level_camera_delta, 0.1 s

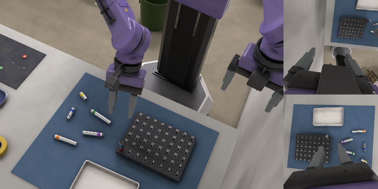R -11 763 439, -9 91 -41, -98 0 21, 42. L 270 593 391, 0 100 0, -86 0 51, 94. Camera 912, 5 84 54, 100 -6 0

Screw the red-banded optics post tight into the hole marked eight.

done
